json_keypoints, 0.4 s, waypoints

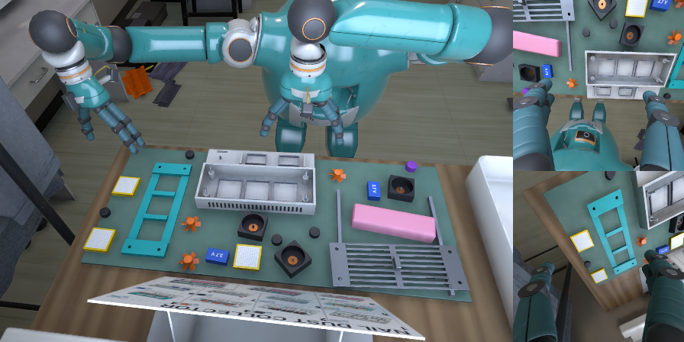R 445 -470 978, 13 17 -98, 33 92 20, 126, tips 0 -75 146, 12 74 147, -12 74 147. L 435 -63 1019, 0 0 -100, 0 -100 0, 126, tips 0 75 145, 12 -74 147, -12 -74 147. Base. Camera 966 -76 1519, -64 -10 -76, -11 99 -3
{"right": {"points": [429.7, -489.7, 1094.9, 421.3, -537.0, 962.9, 469.7, -402.3, 992.4], "thumb": [0.0, -74.9, 145.6], "index": [11.5, 73.6, 146.7], "middle": [-11.5, 73.6, 146.7]}, "left": {"points": [435.1, -63.2, 1139.2, 435.0, -136.1, 1019.1, 434.9, 10.0, 1019.3], "thumb": [0.0, 75.1, 145.4], "index": [11.5, -74.0, 146.6], "middle": [-11.5, -74.0, 146.6]}, "base": [0.0, 0.0, 0.000]}

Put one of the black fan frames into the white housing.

{"right": {"points": [493.6, -400.1, 1068.4, 509.2, -440.3, 934.7, 490.3, -299.8, 970.0]}, "left": {"points": [434.9, -63.2, 1140.5, 434.8, -136.3, 1020.5, 434.8, 9.8, 1020.5]}}
